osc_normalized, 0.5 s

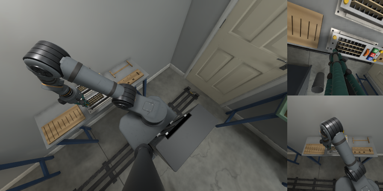R 468 311 96, -1 0 -100, 88 -48 -1, 13. Base. Camera -14 130 800, 32 -27 -91, -64 -77 0

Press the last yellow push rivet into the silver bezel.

[-0.012, 0.093, -0.073, 0.000, 0.000, 0.000, 1.00, 0.000, 0.000, 0.000]
